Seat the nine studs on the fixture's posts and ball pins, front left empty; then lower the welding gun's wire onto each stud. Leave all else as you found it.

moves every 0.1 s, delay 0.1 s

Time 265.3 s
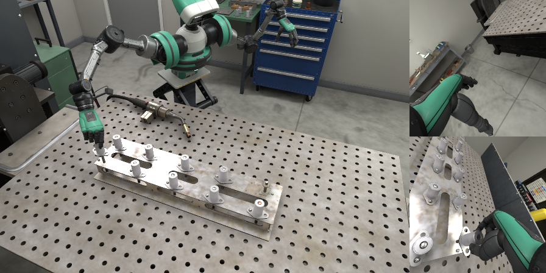C540 R398688463489599492556500417017t515524624i515566625m506545562r490542556l478541551e397625567 L623671672501600500432501573096t515512623i521394624m504394625r487393622l472396602e579695722

R500502500
R500505500
R500509500
R500514500
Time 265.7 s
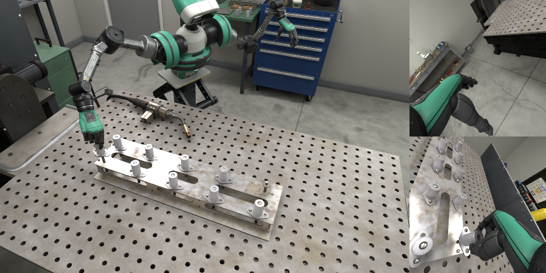C540 R398689463490599492556499417017t515524624i515566625m506545562r490542556l478541551e397627566 L623671672501600500432501573096t515512623i521394624m504394625r487393622l472396602e579695722

R500516500
R500517500
R501515501
R500509501
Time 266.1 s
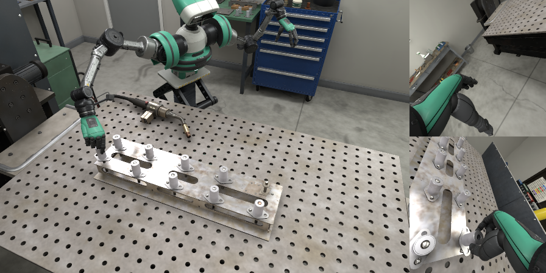C540 R398695463490599493556499417017t515524624i515566625m506545562r490542556l478541551e396629565 L623671672501600500432501573096t515512623i521394624m504394625r487393622l472396602e579695722

hold
R500499500
hold
hold
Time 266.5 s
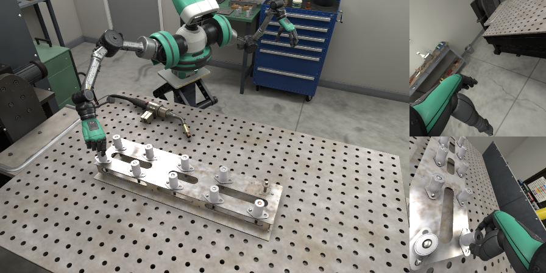C540 R399698463490599492556499417017t515524624i515566625m506545562r490542556l478541551e396630565 L623671672501600500432501573096t515512623i521394624m504394625r487393622l472396602e579695722

R500499500500501499500
hold
R500501501
R500503501
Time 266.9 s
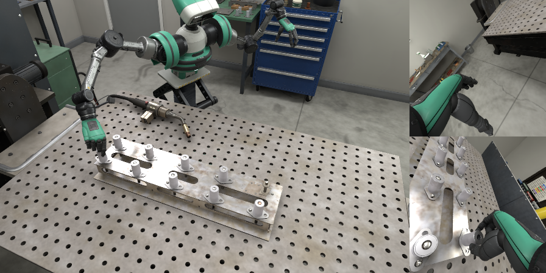C540 R399698463491599493555499417017t515524624i515566625m506545562r490542556l478541551e396630565 L623671672501600500432501573096t515512623i521394624m504394625r487393622l472396602e579695722

R500505500
R500506500
R500506500
R500506501
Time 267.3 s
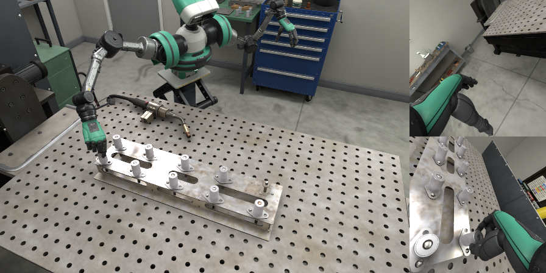C540 R398701463491599493555499416017t515524624i515566625m506545562r490542556l478541551e396631565 L623671672501600500432501573096t515512623i521394624m504394625r487393622l472396602e579695722

hold
hold
hold
hold
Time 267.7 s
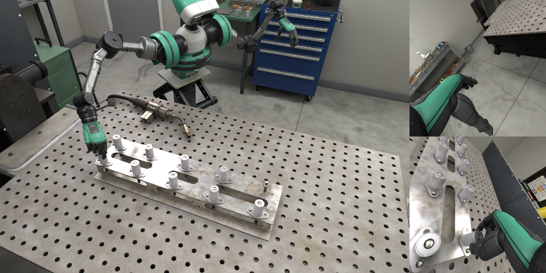C540 R399702463491599492555499417019t515522624i515568626m506545562r490542556l478541551e395631565 L623671672501600500432501573096t515512623i521394624m504394625r487393622l472396602e579695722

Rt501508498i501492498
Rt501500500i500500501
R500499500t500499500i500501500
Rt500499500i500501500
R500499500t500498500i500502499
R500497500t500497500i500502500
R500491500t500492500i500509500m500499504r500499502l500499502
R500483500i500510500m500498507r500498506l501498505
R500476500m500499508
